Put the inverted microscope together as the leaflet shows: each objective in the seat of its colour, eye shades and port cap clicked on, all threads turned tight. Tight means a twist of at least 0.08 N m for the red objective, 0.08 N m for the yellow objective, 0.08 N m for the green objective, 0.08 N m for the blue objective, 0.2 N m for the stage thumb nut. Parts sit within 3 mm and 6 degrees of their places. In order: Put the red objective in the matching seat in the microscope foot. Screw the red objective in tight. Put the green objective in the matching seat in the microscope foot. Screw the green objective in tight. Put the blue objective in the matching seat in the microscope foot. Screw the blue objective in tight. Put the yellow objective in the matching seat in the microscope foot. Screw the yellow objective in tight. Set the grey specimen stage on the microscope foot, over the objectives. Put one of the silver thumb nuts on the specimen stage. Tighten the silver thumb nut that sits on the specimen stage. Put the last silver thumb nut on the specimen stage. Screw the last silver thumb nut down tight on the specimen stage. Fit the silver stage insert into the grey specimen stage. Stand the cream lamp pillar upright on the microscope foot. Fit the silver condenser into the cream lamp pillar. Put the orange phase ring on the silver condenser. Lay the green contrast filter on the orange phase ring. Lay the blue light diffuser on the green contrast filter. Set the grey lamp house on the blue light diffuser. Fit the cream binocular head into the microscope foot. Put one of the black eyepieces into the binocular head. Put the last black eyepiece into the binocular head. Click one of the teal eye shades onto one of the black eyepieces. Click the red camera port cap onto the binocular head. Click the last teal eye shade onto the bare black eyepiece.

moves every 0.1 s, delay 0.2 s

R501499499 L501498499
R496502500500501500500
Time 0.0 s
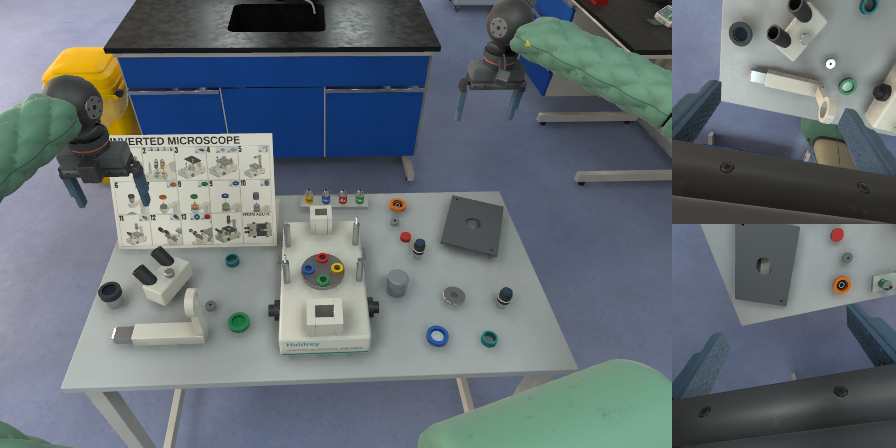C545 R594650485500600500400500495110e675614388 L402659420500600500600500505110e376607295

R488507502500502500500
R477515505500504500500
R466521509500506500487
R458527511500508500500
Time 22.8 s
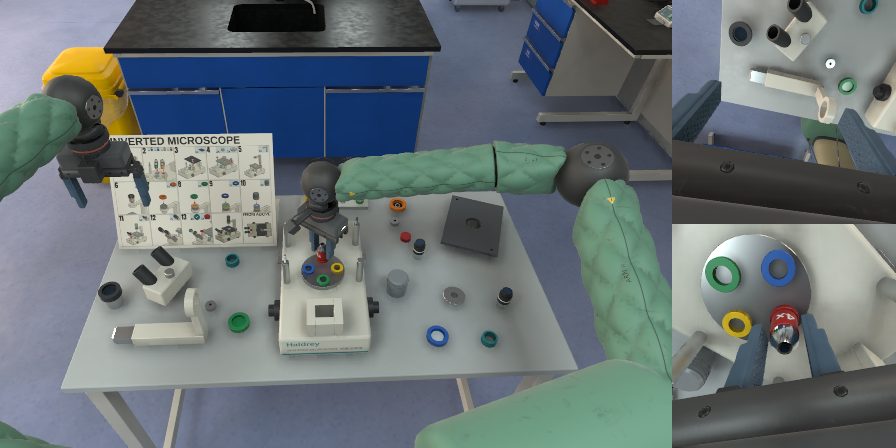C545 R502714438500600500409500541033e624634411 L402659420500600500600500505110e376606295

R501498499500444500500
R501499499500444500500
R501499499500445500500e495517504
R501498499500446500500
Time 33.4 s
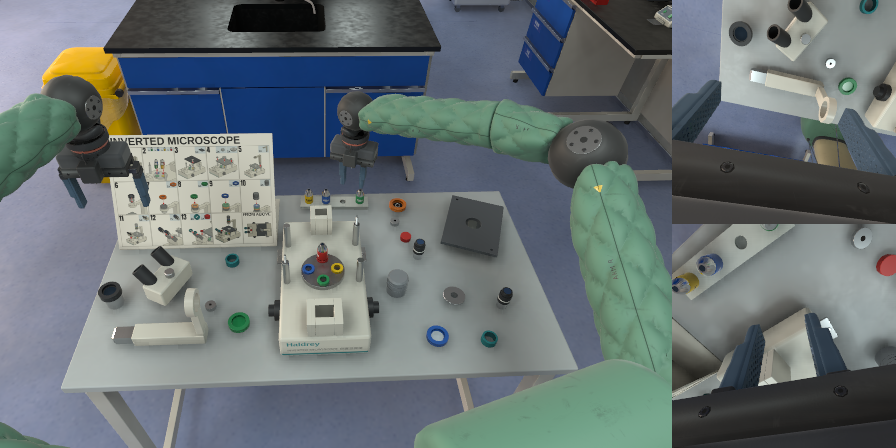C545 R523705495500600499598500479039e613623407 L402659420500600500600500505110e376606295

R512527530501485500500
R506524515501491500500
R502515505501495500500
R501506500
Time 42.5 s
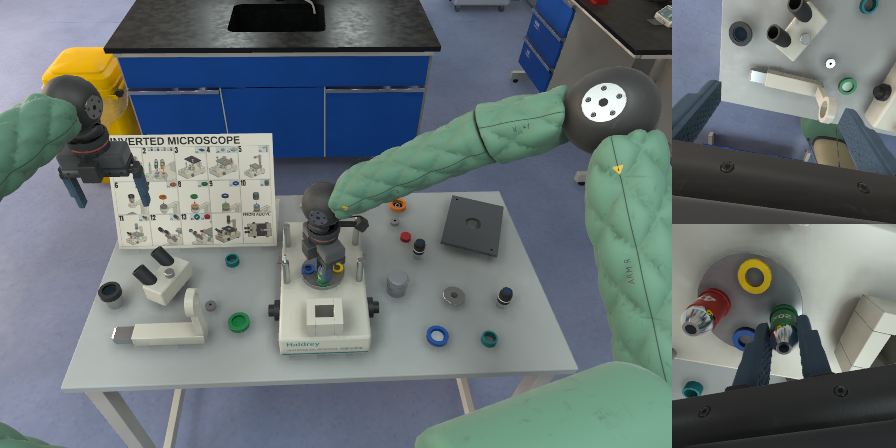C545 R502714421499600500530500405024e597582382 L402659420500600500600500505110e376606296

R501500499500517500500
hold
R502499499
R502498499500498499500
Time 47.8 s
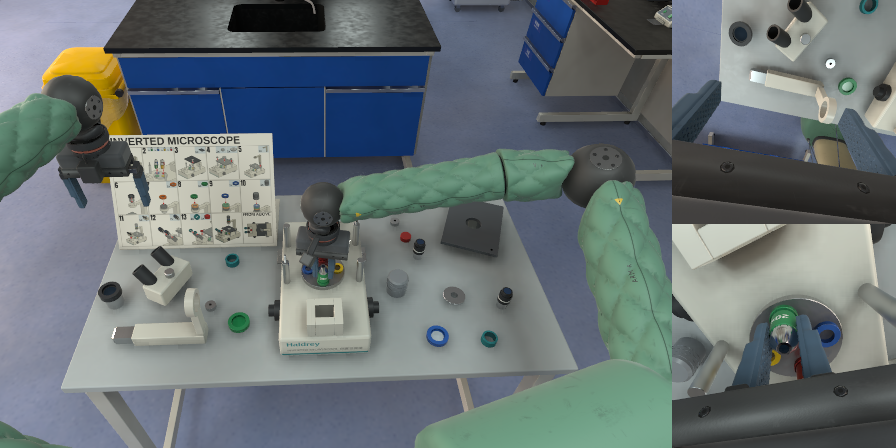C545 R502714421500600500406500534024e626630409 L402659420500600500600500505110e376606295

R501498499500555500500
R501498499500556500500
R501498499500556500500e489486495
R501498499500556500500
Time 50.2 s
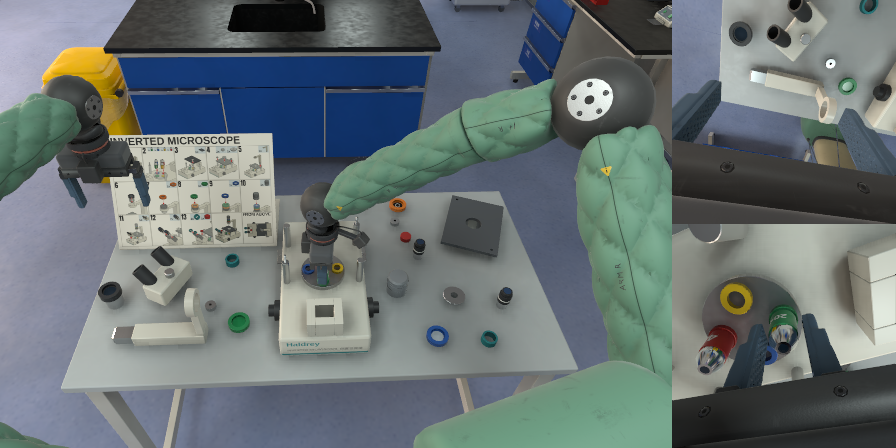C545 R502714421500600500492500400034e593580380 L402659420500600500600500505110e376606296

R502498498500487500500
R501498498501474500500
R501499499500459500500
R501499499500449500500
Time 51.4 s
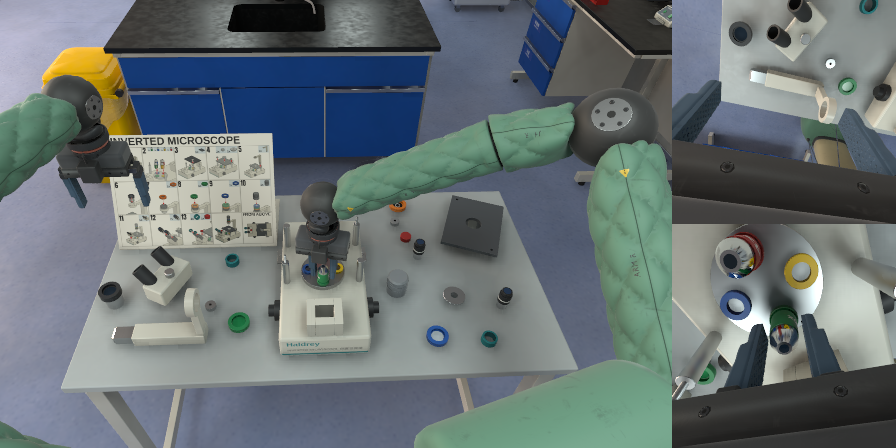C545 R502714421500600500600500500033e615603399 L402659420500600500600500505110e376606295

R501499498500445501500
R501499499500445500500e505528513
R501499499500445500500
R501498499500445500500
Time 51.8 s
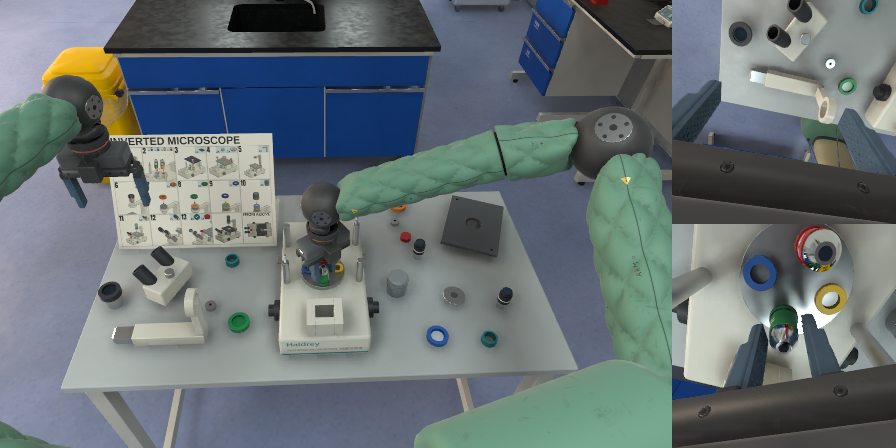C545 R502714421500600500568500573033e620614404 L402659420500600500600500505110e376606295

R501499499500444500500e502526510
R501499499500444500500
R501498499500445500500
R501499499500444500500e500523508
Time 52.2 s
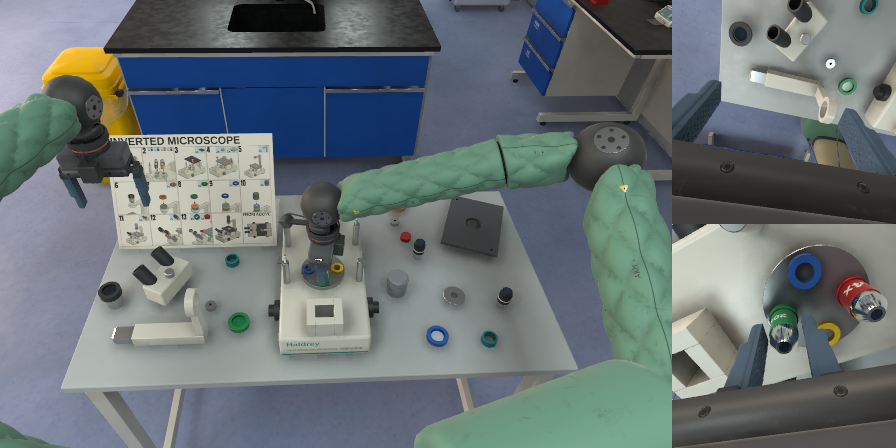C545 R502714421500600500494500600033e623622407 L402659420500600500600500505110e376606295

R501499499500445500500
R501499499500445500500
R501498499500445500500e498520506
R501499499500445500500
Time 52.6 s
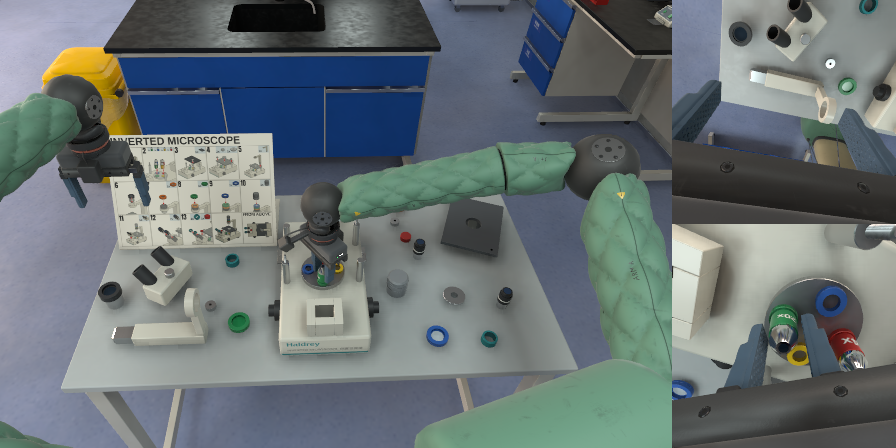C545 R502714421500600500424500565033e626630409 L402659420500600500600500505110e376606295

R501498499500445500500
R501499499500443500500e497520505
R501498499500444500500
R501499499500443500500e496517504
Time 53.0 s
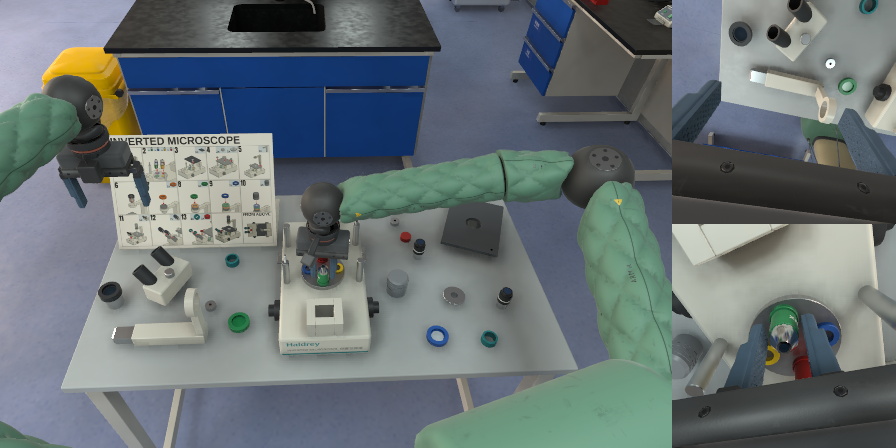C545 R502714421500600500400500491033e627636411 L402659420500600500600500505110e376606295

R501499499500445500500
R501498499500446500500e496514503
R501499499500456500500
R501498499500467500484
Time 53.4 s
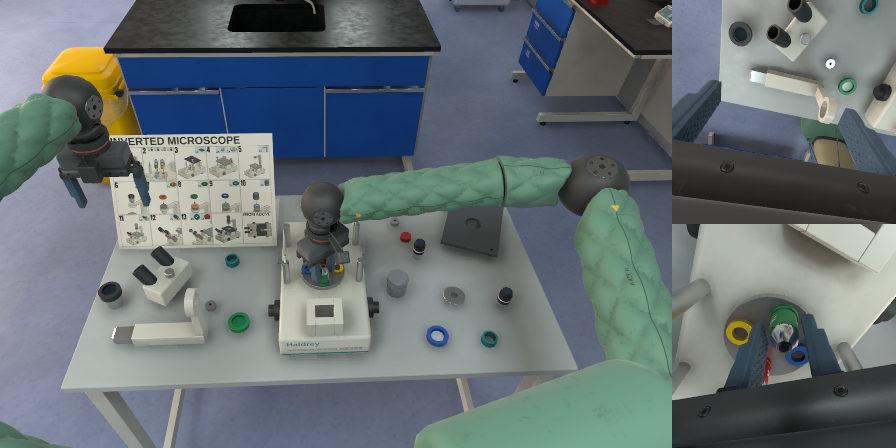C545 R502714421500600500439500421033e628641412 L402659420500600500600500505110e376606295

R501498499500482500500
hold
hold
hold
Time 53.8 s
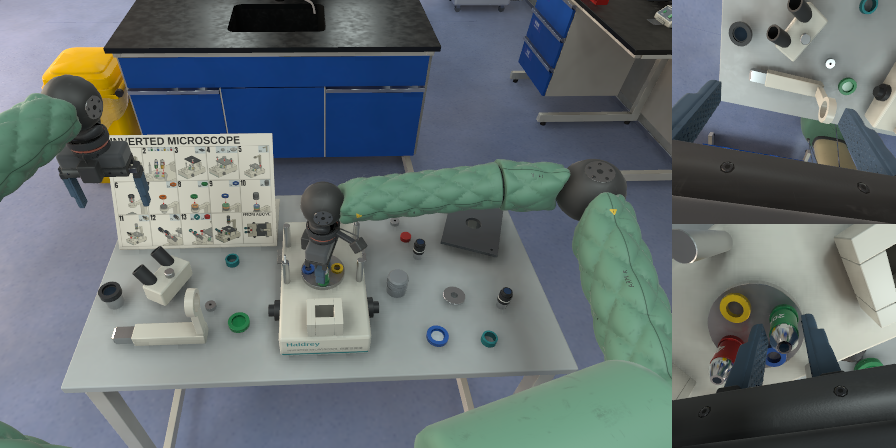C545 R502714421500600500475500403033e628643412 L402659420500600500600500505110e376606295

hold
hold
hold
R501499499500513500500
R501499499501527500504
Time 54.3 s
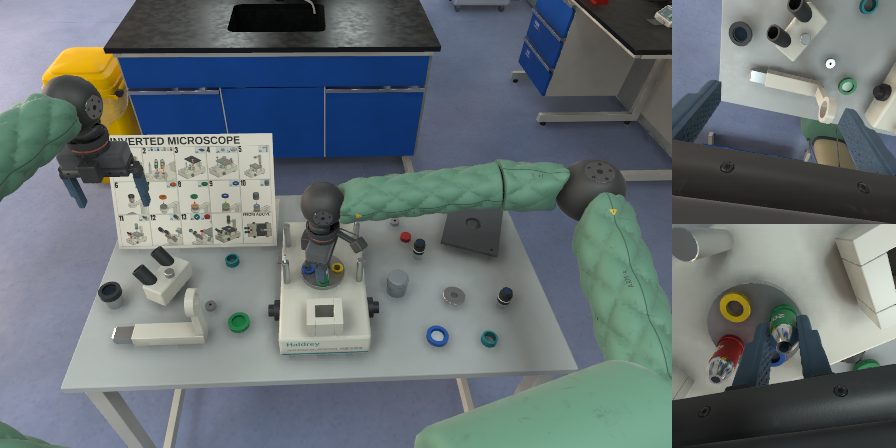C545 R502714421500600500474500403024e628643412 L402659420500600500600500505110e376606295

R501499499501540500500e494493499
R501499499500549500500
R501499499500553500500
R501499499500555500500e493490498
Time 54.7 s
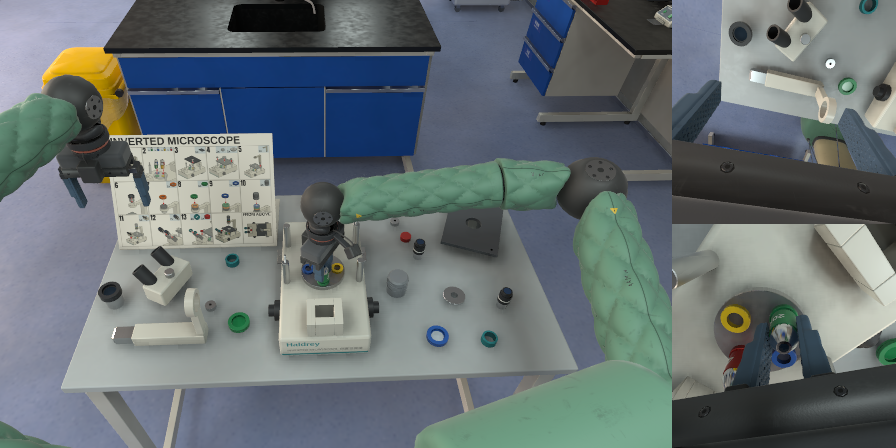C545 R502714421500600500436500423024e627640412 L402659420500600500600500505110e376606295

R501499499500554500500
R501499499501554500500
R501499499501555500500
R501499499500555500500e491490498
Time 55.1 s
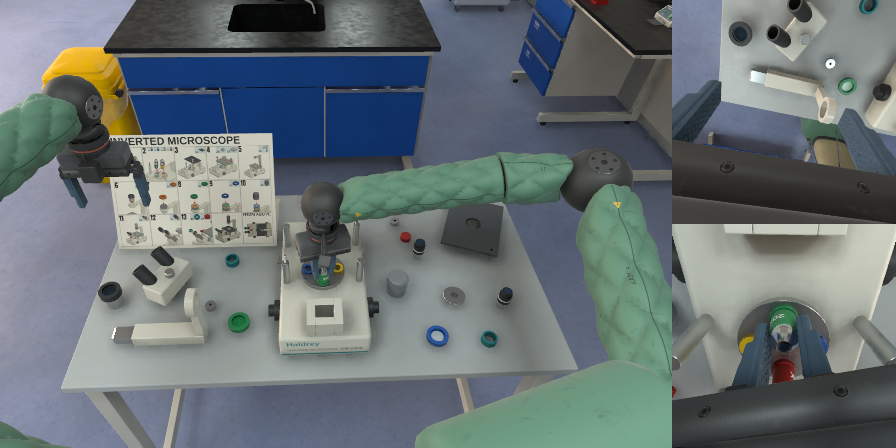C545 R502714421500600500400500501024e626634410 L402659420500600500600500505110e376606295

R501499499500554500500
R501499499500554500500
R501499499500555500500e490487496
R501499499500556500500
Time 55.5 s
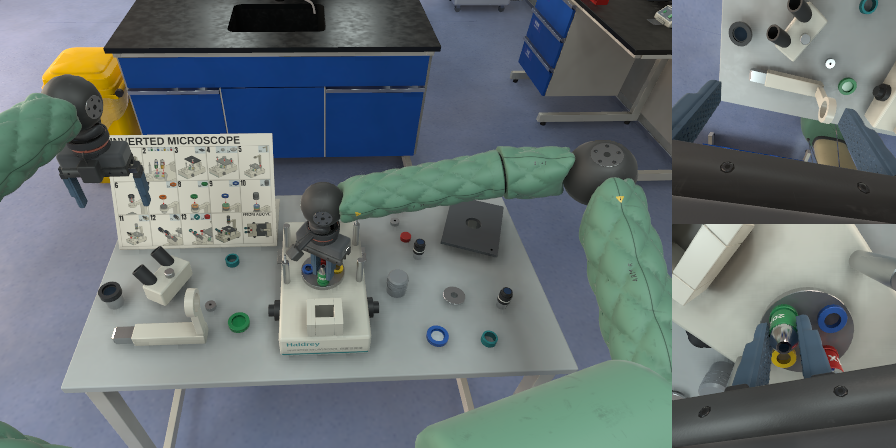C545 R502714421500600500424500565024e625629409 L402659420500600500600500505110e376606295

R501499499500555500500
R501499499500555500500
R501499499500555500500e487485495
R501499499500556500500
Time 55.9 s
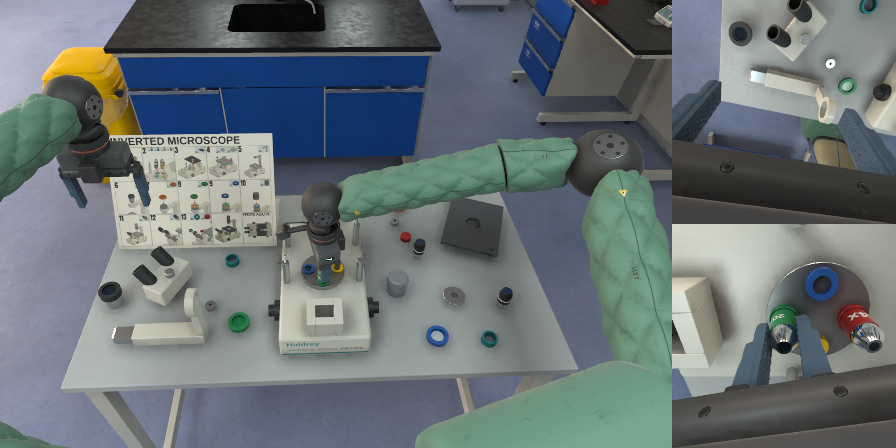C545 R502714421500600500493500600024e623621407 L402659420500600500600500505110e376606295

R501499499500554500500
R501499499500555499500e484482492
R501499499500555500500
R501499499500555500500
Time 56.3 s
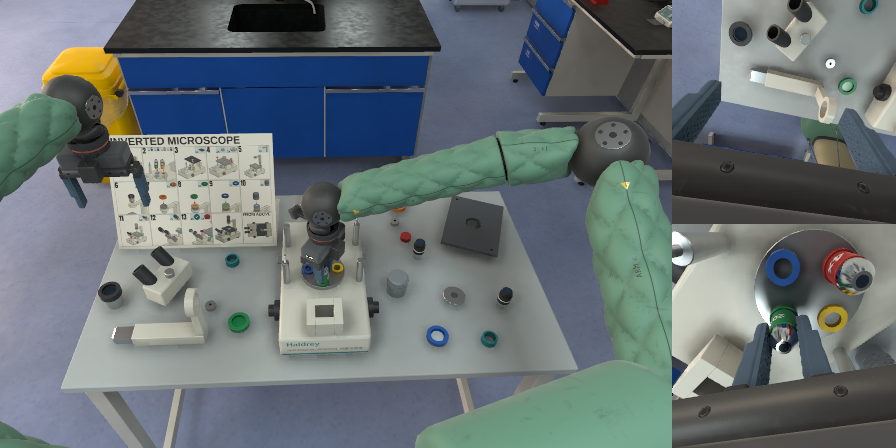C545 R502714421499600500567501574024e619612403 L402659420500600500600500505110e376606295

R501499500500555499500
R501499500500555500500
R501499500501555500500e478479487
R501499500501554499500
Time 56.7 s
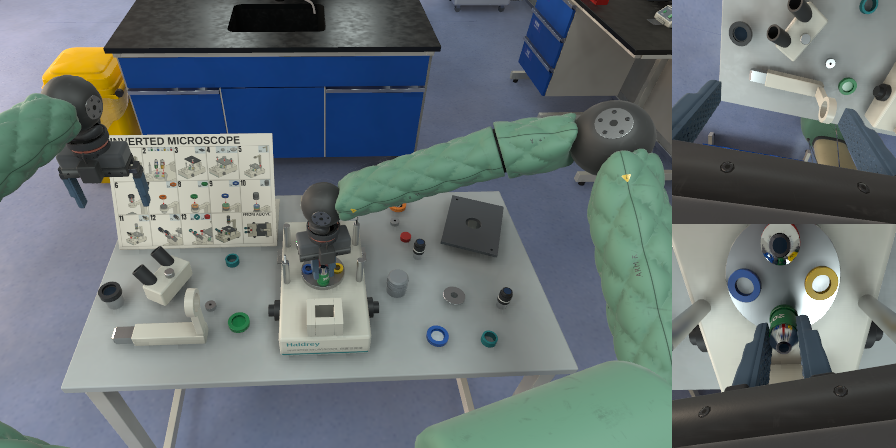C545 R502714421500600499600500504024e615603398 L402659420500600500600500505110e376606295

R501499500500555499500
R501499500500556500500
R502499500501556500500
R502499500501553499500
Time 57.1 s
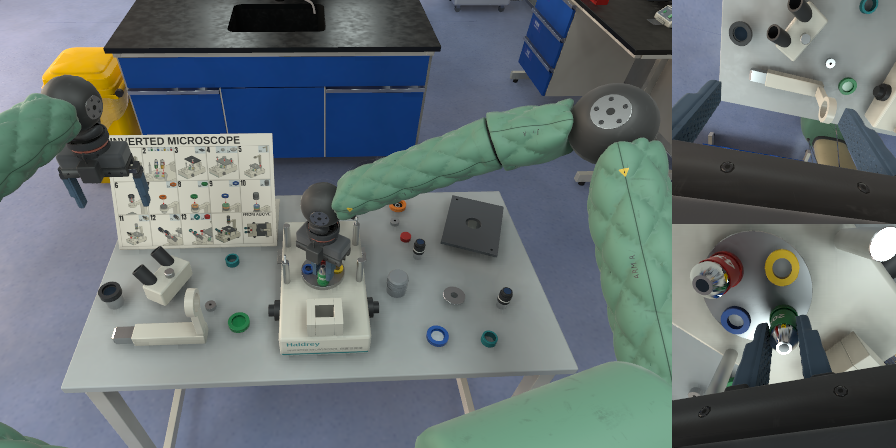C545 R502714421500600499573500432024e607592391 L402659420500600500600500505110e376606296

R502499500501543499500
R502499500501532500510
R502499500500518500509
hold
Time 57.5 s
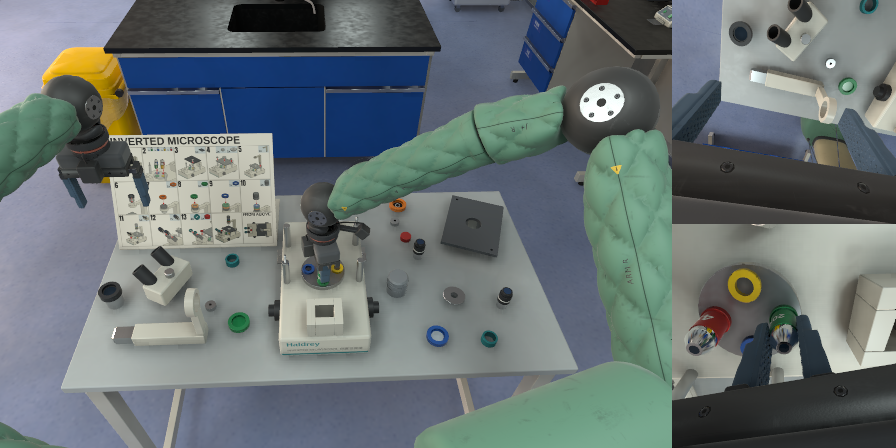C545 R502714421500600500513500401024e599584384 L402659420500600500600500505110e376606296

hold
R501498498501497500500
R501497498501487500500
R501498498500473500500
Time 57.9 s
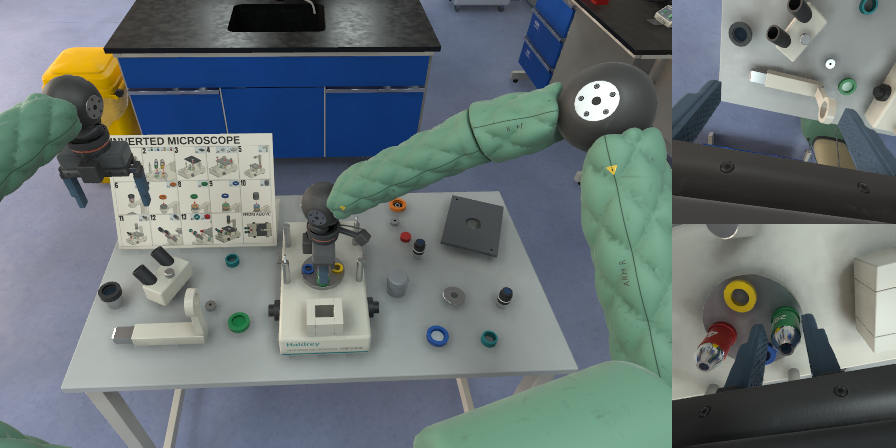C545 R503715422500600500502500400033e598583383 L402659420500600500600500505110e376606296

R501499499500459500500
R501500500500449500500
R501499500500445500500
R501498499500444500500e514532523
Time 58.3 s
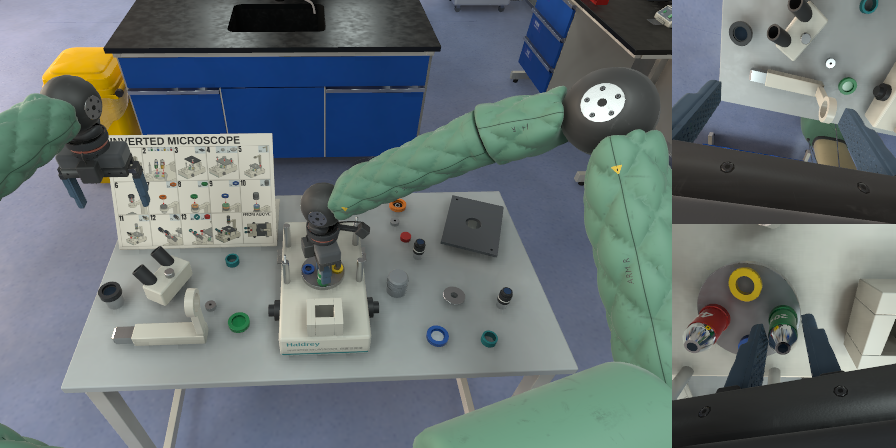C545 R502714421500600500546500411033e605590390 L402659420500600500600500505110e376606296

R500498498500444500500
R500498498500443500500
R501499498500444500500
R502499499500445500500e509530516
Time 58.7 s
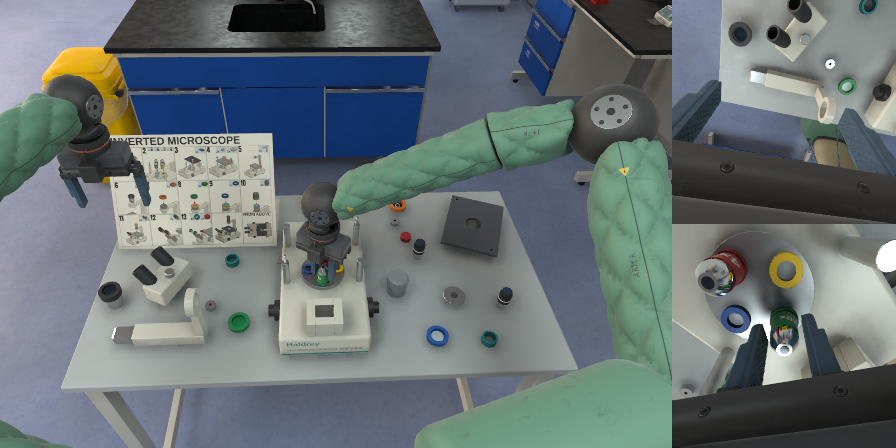C545 R502714421500600500596500474033e613601398 L402659420500600500600500505110e376606295

R502499499500443500500
R501499499500444500500
R501499499500443500500e505529513
R500499499500443500500
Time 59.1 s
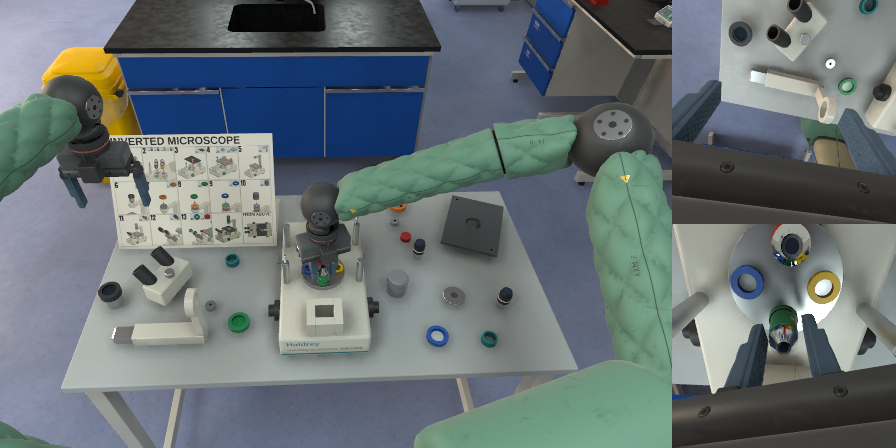C545 R503714421500600500586500551033e619612403 L402659420500600500600500505110e376606295

R501498499500442500500
R501499499500443500500e503525510
R501499499500443500500
R501498499500445500500
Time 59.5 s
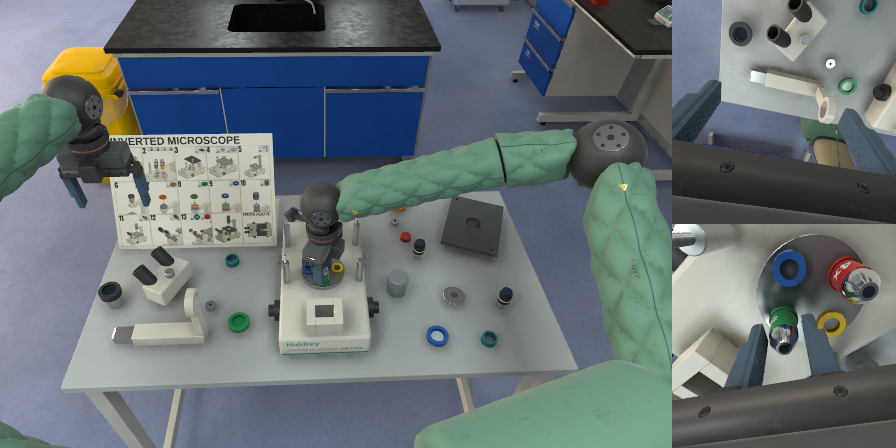C545 R503714421500600500510500599033e623621406 L402659420500600500600500505110e376606295

R501499499499454500500e500521507
R501499499500466500484
R501499499500482500500
hold
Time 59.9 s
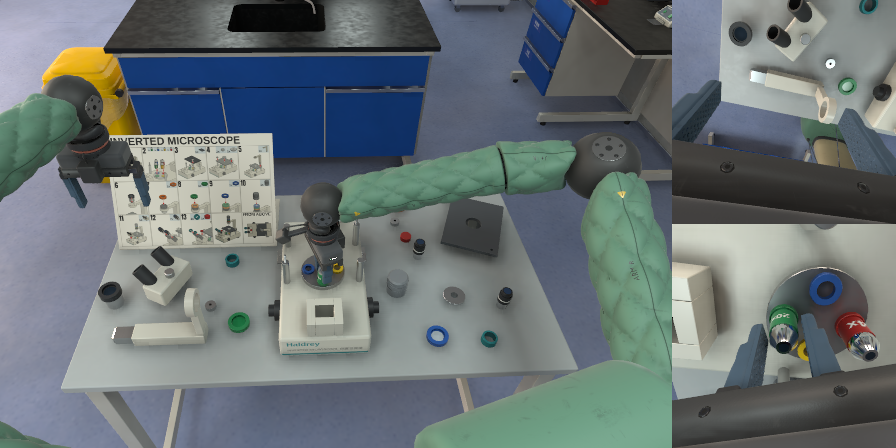C545 R502714421500600500451500587033e625627408 L402659420500600500600500505110e376606295

hold
hold
hold
R501498499500513500504
R501498499500527501500
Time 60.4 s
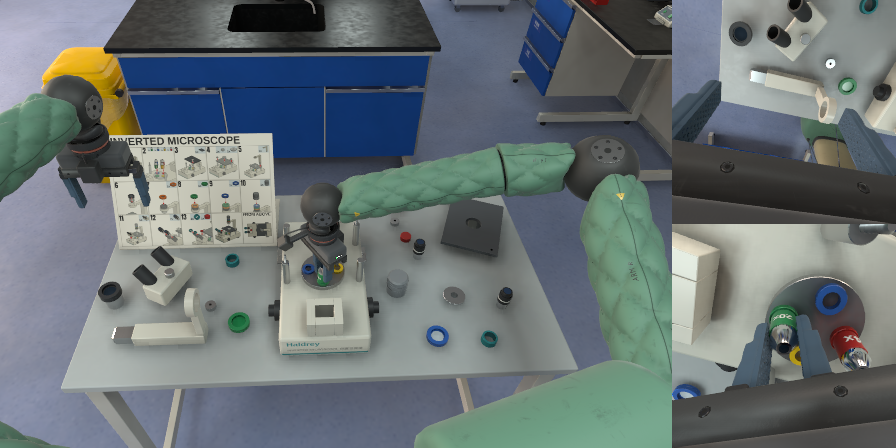C545 R502715421500600500442500582024e625627409 L402659420500600500600500505110e376606295

R501498499500540501500e492492498
R501498499500548500500
R501498499500553500500
R501498499500553500500e488484494
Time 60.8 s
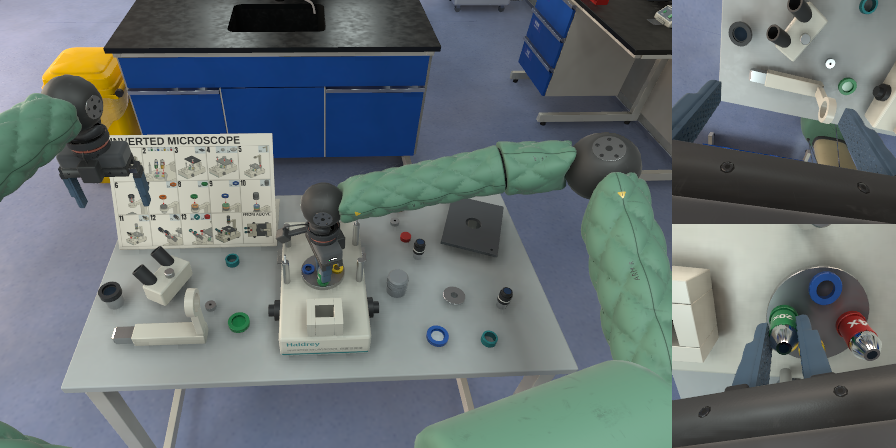C545 R502715421500600500482500598024e623623407 L402659420500600500600500505110e376606295

R501498499500554500500
R501498499500555500500
R501498499500554500500
R501498500500554500500
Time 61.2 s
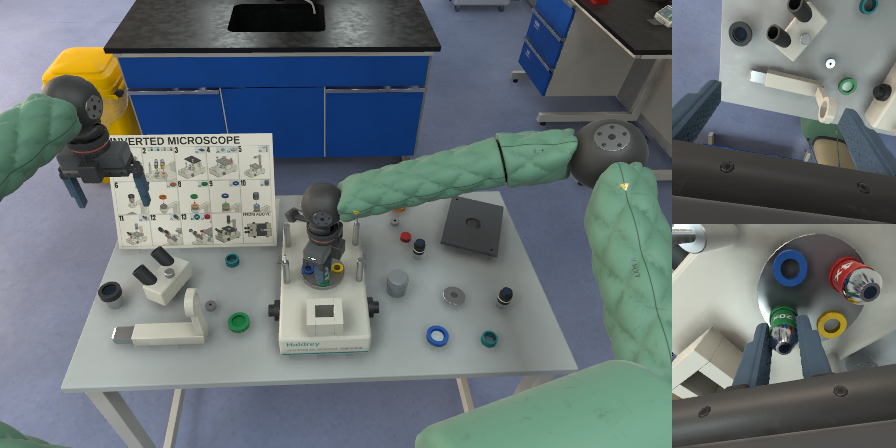C545 R502715421500600500557500582024e620614404 L402659420500600500600500505110e376606295

R501498500500554500500e483482491
R501498500500554500500
R501498500500554500500
R501498500500554500500
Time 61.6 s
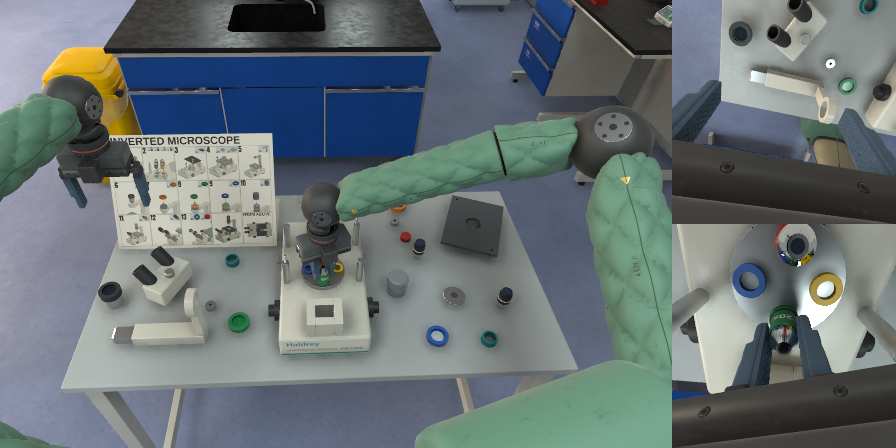C545 R502715421499600500598501518024e616605400 L402659420500600500600500505110e376606295

R501498500500554499500e477478486
R501498500500552499500
R501497499501544500500
R501497499501532500500
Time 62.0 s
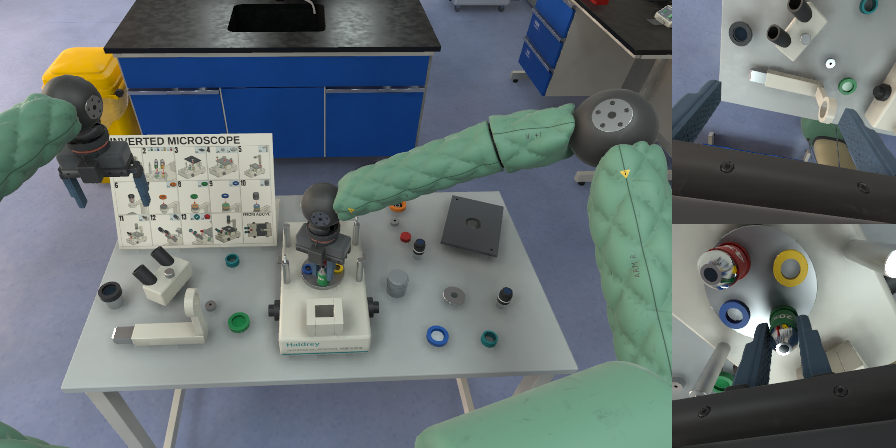C545 R502715421500600499583500444025e609595393 L402659420500600500600500505110e376606296

R501497499500519500500
hold
hold
R501498500500500500512
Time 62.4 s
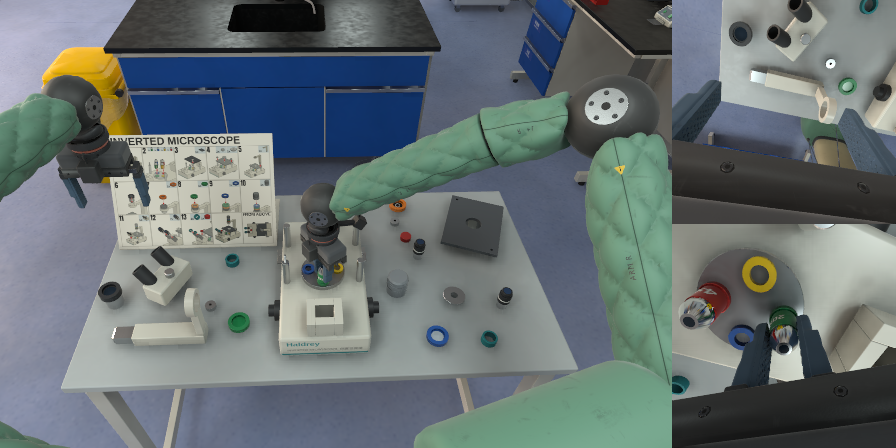C545 R502715421500600500555500417024e605590390 L402659420500600500600500505110e376606295

hold
hold
hold
R502497498
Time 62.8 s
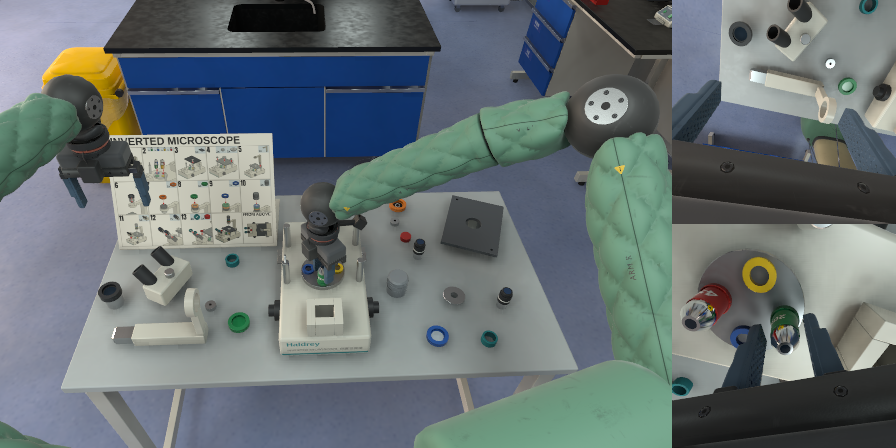C545 R502715422500600500555500417036e605590390 L402659420500600500600500505110e376606295

R502488498
R501476499
R501466502500498500500
R501462507500494500500
R501465524500487500500
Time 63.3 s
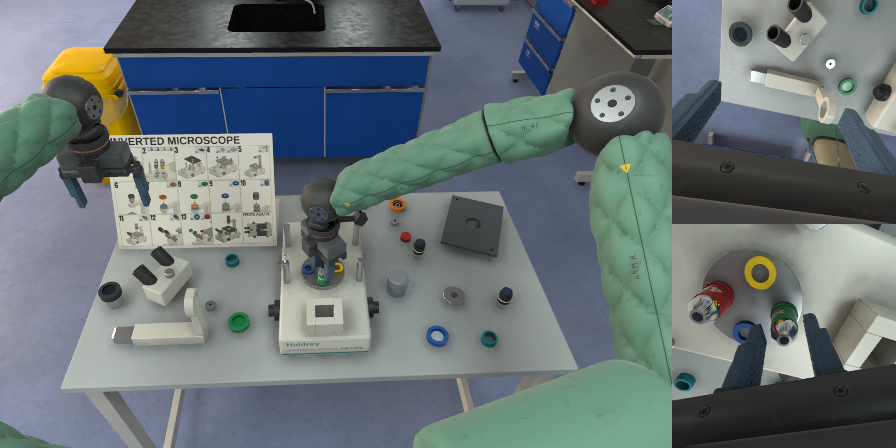C545 R502707422500600500556500417036e608587388 L402659420500600500600500505110e376606295

R501473542500480500500
R500484555500473500500
R500493562500467500500
R500499564500463500500
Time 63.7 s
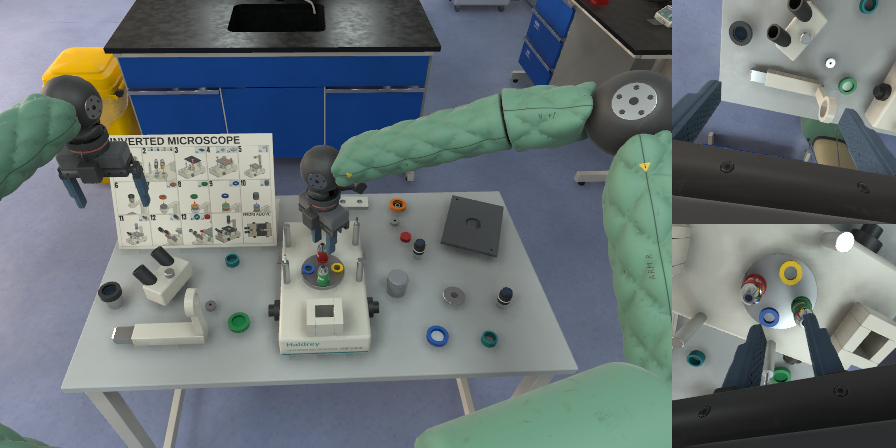C545 R503695434500600500572500431036e613593393 L402659420500600500600500505110e376606296

R500503563501461500503
R500506564501458501500e481551524
R500509563501457501500e476551521
R501512563501458500500e470553518
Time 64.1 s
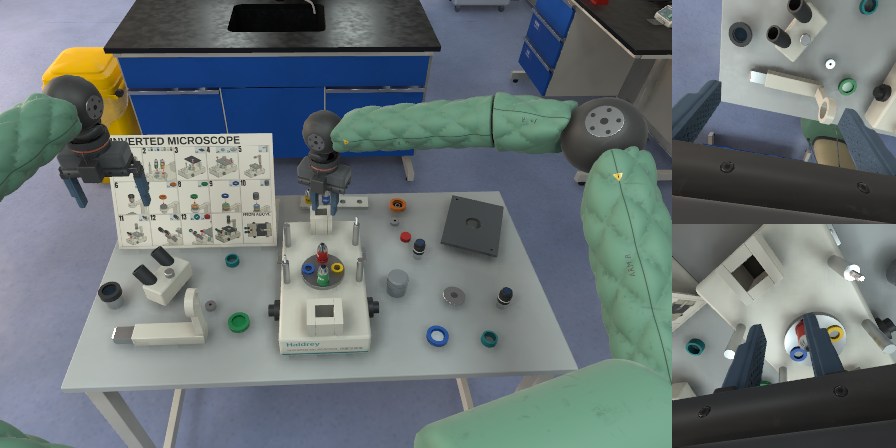C545 R503696461500600499598500479036e611611403 L402659420500600500600500505110e376606295

R500516563501458500500e462556516
R500520560501462501500e456555512
R499524558501465501500e448558507
R500529550502471500500
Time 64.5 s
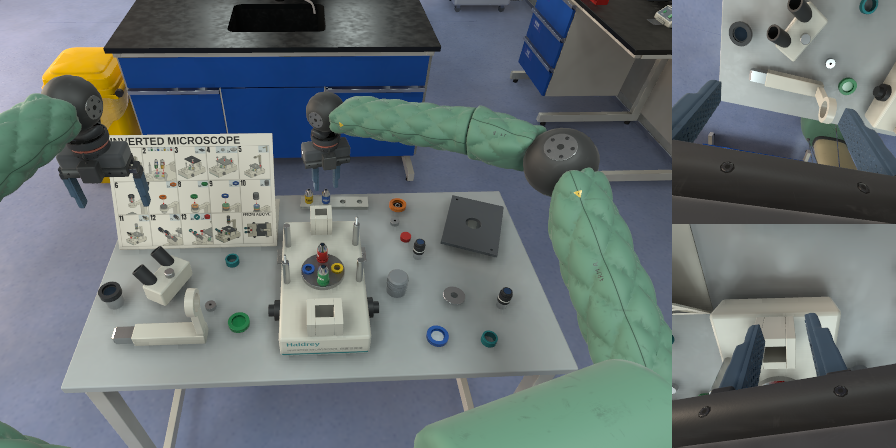C545 R504702488500600499593500538039e600630409 L402659420500600500600500505110e376606295

R500531539502477500500
R501527523502485500500
R501522511501491500500
R501511503501496500500
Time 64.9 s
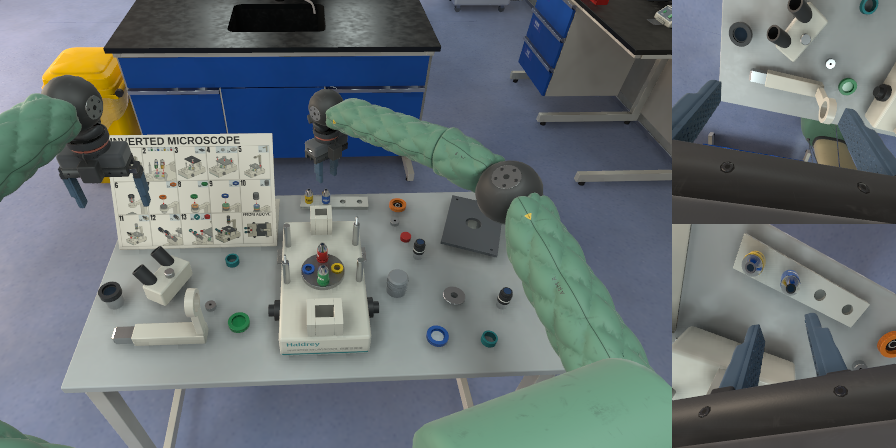C545 R504714508500600499572501570039e586648410 L402659420500600500600500505110e376606295

R501503499
hold
R501499497501500500500
hold
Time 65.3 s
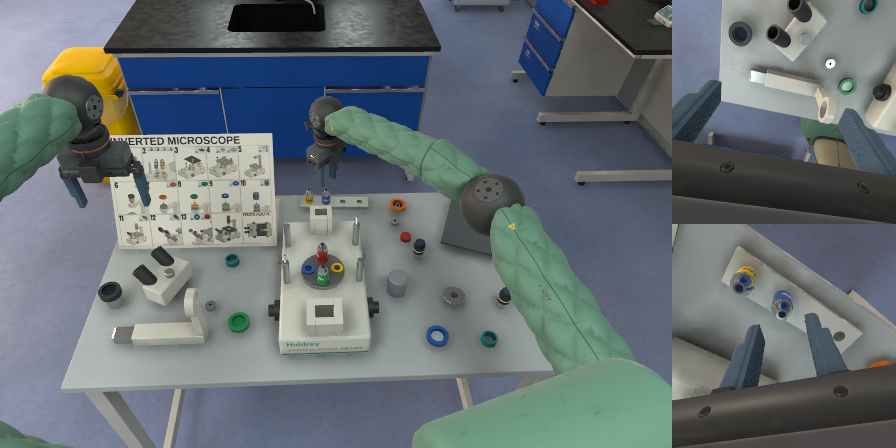C545 R504719510500600499568500573039e584650411 L402659420500600500600500505110e376606295

hold
R501508499
R501517498
R501524498
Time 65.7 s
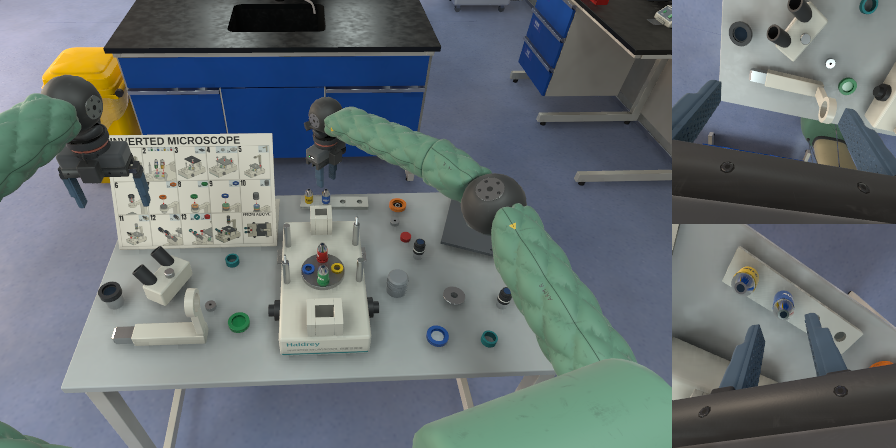C545 R504719510500600500568500574039e584651411 L402659420500600500600500505110e376606295

R502524498
R501523498
R502519498
R501510498
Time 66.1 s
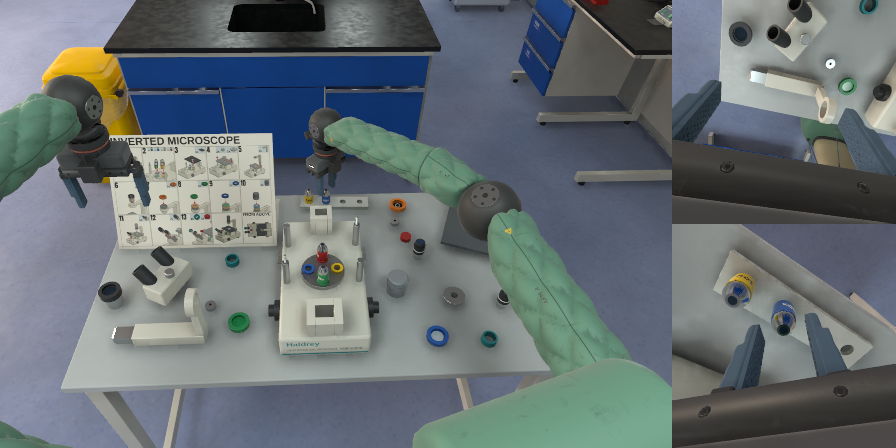C545 R504729510500600500568500574039e584657411 L402659420500600500600500505110e376606295

R502502498
hold
R502498498500500500473
hold
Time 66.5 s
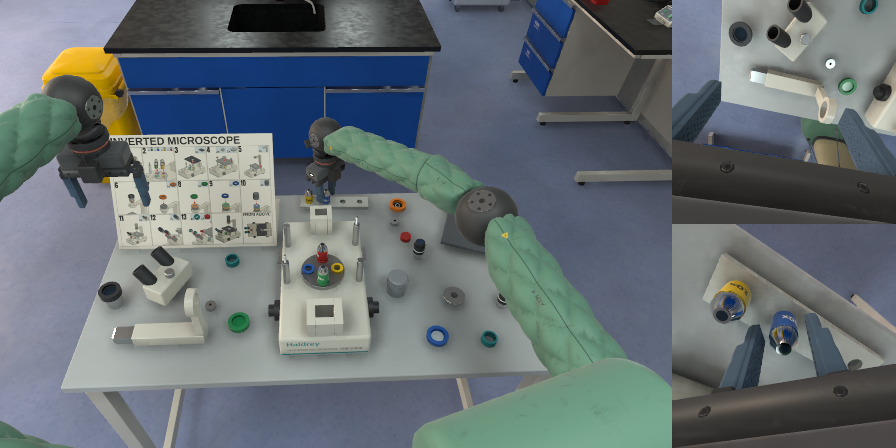C545 R504734510500600500568500574039e584658411 L402659420500600500600500505110e376606295

hold
R502498498
hold
hold
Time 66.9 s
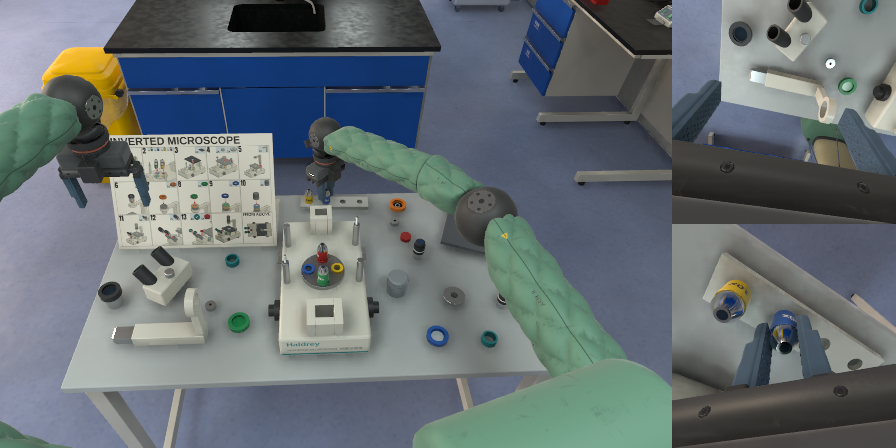C545 R504734510500600500568500574024e583659411 L402659420500600500600500505110e376606295

R502487498500499500500
R502474496500496500500
R501460487501488500500
R500452476501478500500
R499451465500469501500
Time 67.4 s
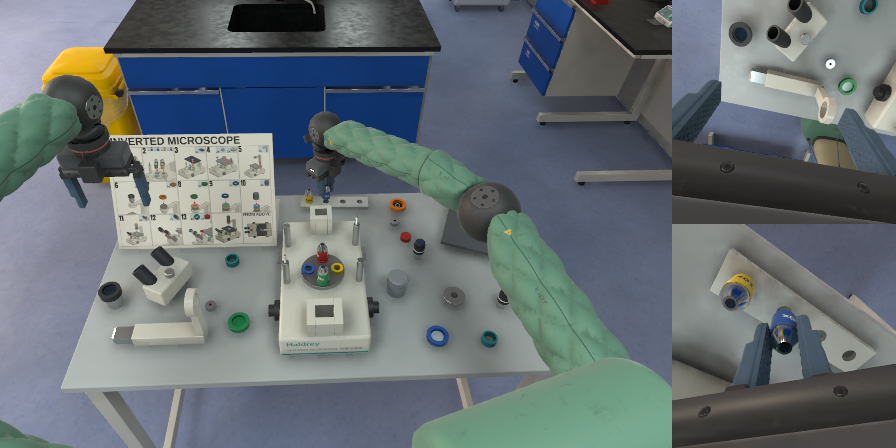C545 R503725508500600500562499579024e587652411 L402659420500600500600500505110e376606295

R497453455499461500500
R497461452499458500500e517477499
R496467451499457500500e515480498
R496473452499457500500e514486498
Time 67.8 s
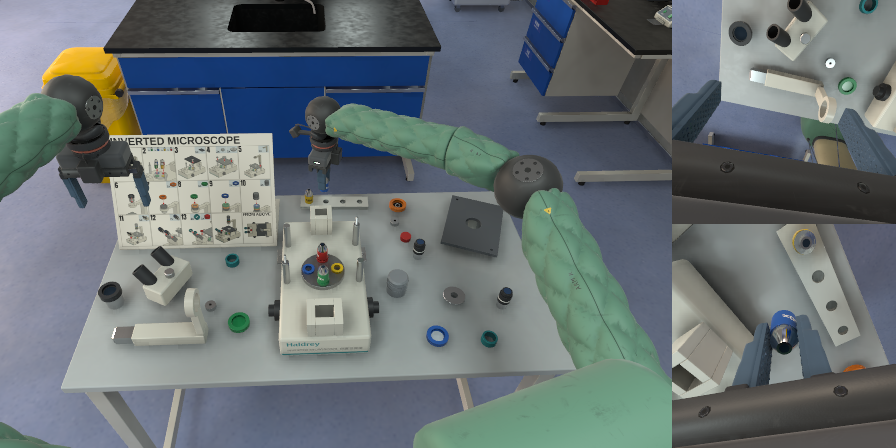C545 R501705489500600501506499600024e601636411 L402659420500600500600500505110e376606295

R496477451499456500500e512492499
R496481449499455500500e511494499
R497484449499456500500
R496488446499456499500
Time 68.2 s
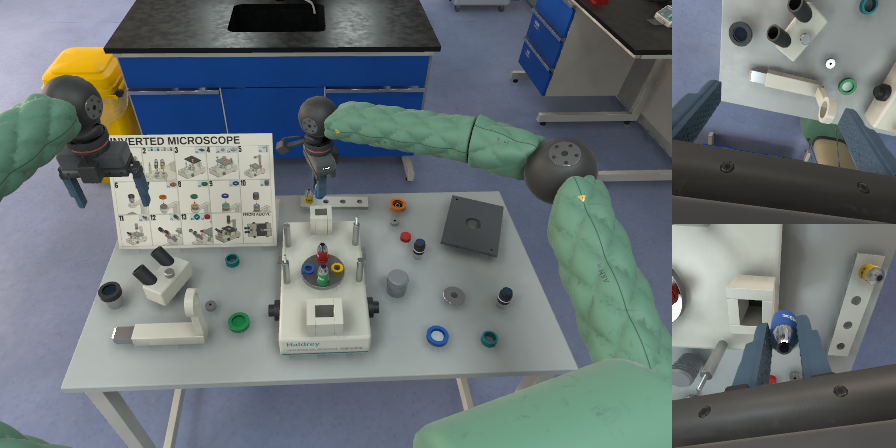C545 R499697471500600501453499588024e611628409 L402659420500600500600500505110e376606295

R496492444500455499500
R495499440500456500500
R495506439499457500500
R496517445499463500500e498513504
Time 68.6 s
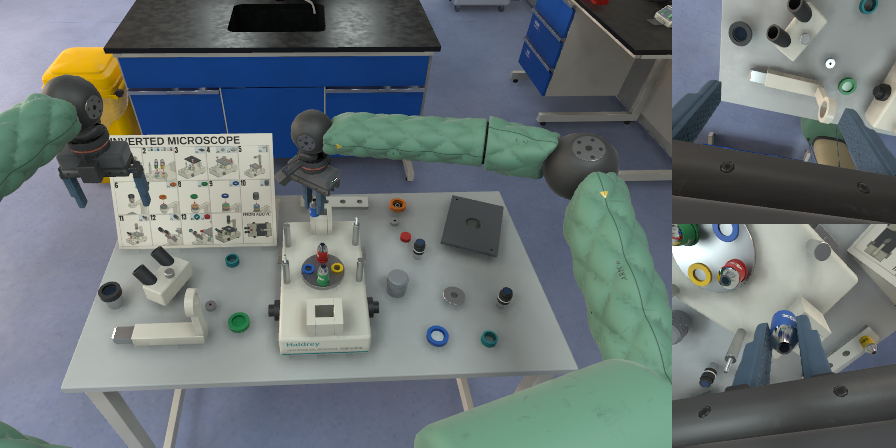C545 R496694449500600502410499543024e617626409 L402659420500600500600500505110e376606295

R497525454499470500500
R498526472499481500500
R499522485499488500500
R501512495
